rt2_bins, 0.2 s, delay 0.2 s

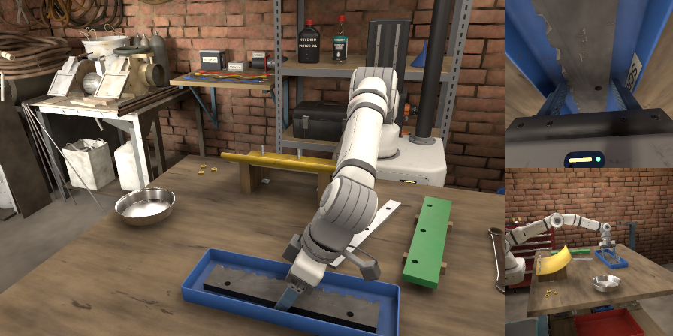R 796 -87 22, -1 -43 -90, 100 -2 0, 71. Base. Camera 1316 65 529, -84 -34 -43, -36 93 -4

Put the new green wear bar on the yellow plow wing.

0 128 128 148 128 128 129 86 128 128 128
